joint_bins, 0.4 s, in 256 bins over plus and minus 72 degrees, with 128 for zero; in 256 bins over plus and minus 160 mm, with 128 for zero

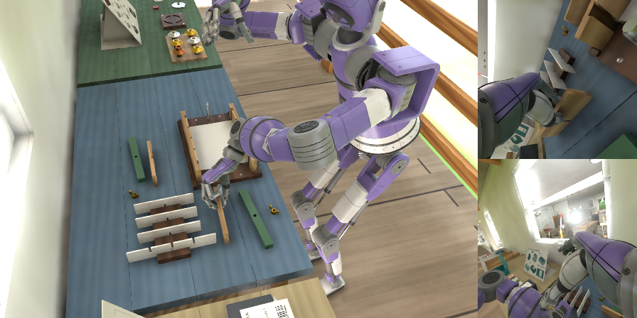R joints 96 46 -27 128 -97 69 -106, 413 -33 456, 1 81 -59, 93 22 31, 96, tips 15 -12 123, 21 106 124, 4 106 125, -13 107 122. L joints 115 25 -119 107 38 -86 78, 526 132 36, 8 54 -84, -99 13 0, 7, tips 15 -33 125, 24 -55 126, 6 -56 126, -10 -40 61. Torso joints 455. Base. Camera 750 873 946, -26 -68 -69, -93 37 0

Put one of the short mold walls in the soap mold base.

128 128 128 128 128 128 128 255 128 128 128 128 128 128 128 128 128 128 128 128 131 130 131 131 131 126 125 0 128 128 128 128 128 128 128 128 128 128 127 125 128 128 128 128
